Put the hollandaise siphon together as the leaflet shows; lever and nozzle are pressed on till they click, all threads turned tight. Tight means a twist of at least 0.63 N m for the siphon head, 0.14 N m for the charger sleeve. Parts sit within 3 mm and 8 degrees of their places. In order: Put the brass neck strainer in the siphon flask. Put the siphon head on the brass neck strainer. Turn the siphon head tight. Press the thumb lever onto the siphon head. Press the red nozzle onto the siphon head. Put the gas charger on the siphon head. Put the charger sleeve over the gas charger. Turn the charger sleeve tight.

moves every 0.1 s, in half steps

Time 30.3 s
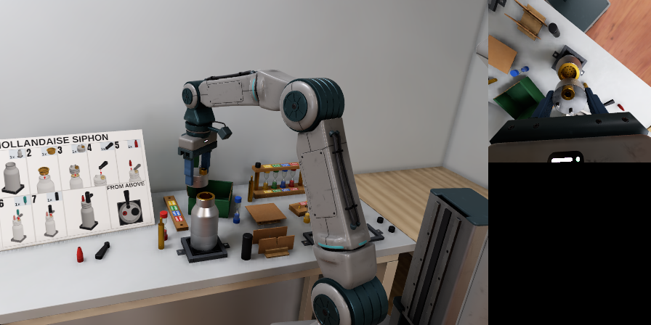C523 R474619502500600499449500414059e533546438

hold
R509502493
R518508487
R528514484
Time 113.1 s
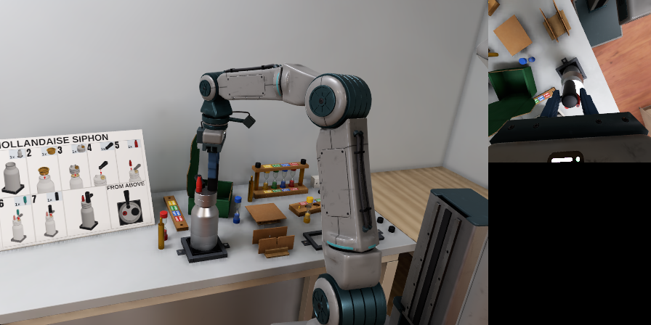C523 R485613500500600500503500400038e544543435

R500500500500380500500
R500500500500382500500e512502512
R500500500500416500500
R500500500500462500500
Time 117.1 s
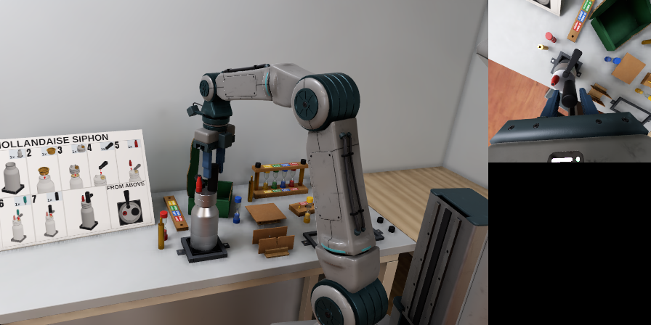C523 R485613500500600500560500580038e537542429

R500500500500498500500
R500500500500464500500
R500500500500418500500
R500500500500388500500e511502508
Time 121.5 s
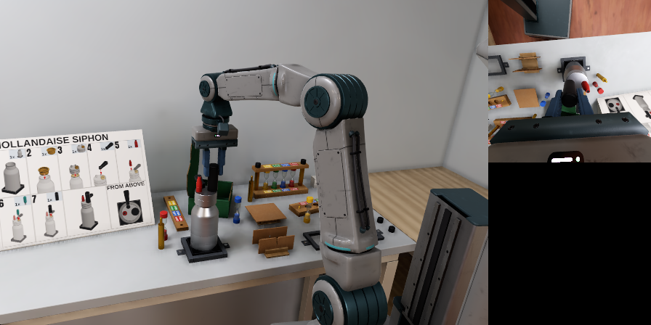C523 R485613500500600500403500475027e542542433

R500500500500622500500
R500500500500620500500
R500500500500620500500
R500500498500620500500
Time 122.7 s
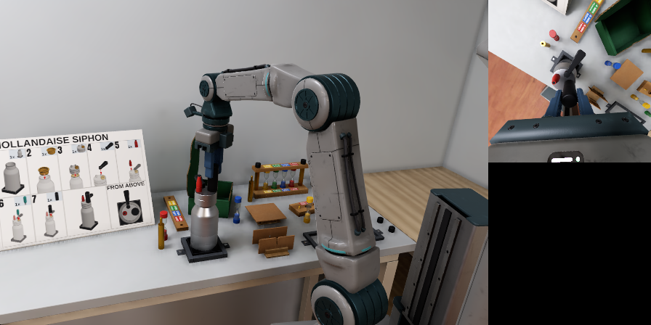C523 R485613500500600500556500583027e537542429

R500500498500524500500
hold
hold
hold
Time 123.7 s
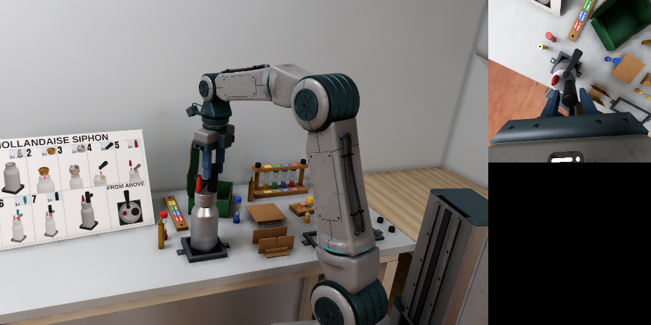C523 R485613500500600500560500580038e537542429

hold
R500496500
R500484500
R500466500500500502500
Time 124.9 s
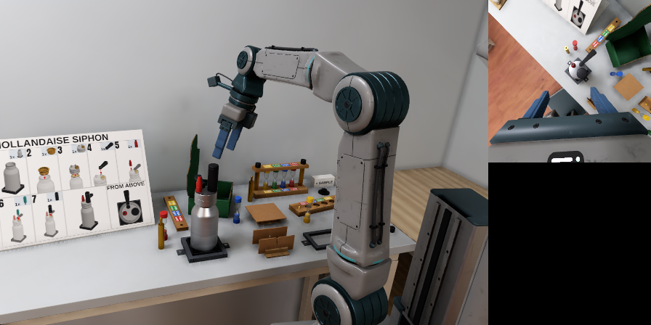C523 R493592488469595501530509595080e554537410

R544486432517460542500e560500402
R532504448518464538500
R518516471515474528500
R506518487509484517500
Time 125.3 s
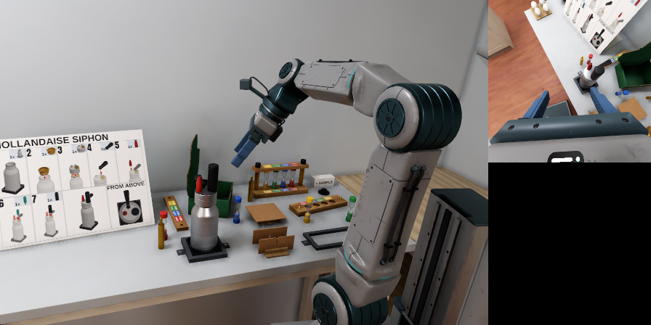C523 R500592477445584502505501600080e564537394

R500514498
R500506500502498502500
hold
hold
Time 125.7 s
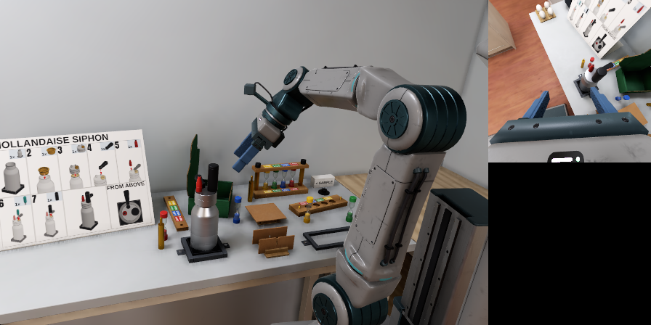C523 R500593476442582502502499600080e565538393

hold
hold
hold
hold
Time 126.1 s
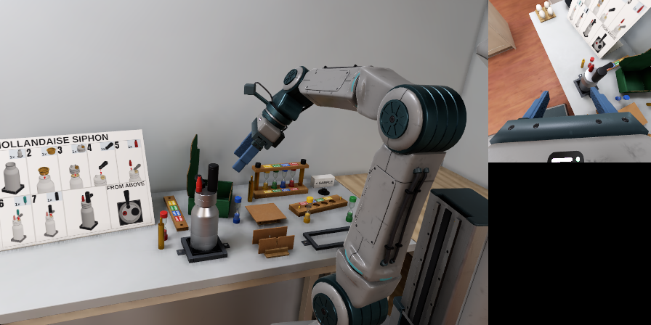C523 R500593476443582502502499600080e565538393

hold
hold
hold
hold
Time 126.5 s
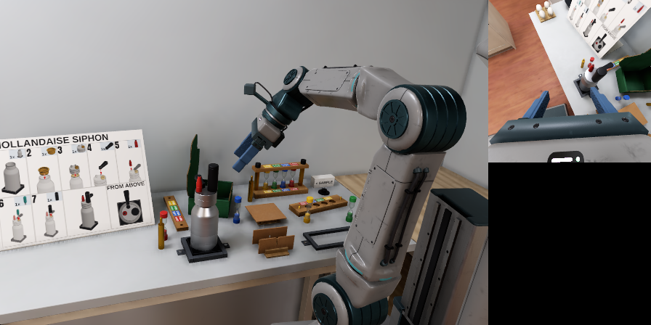C523 R500593476443582502502499600080e565538393

done
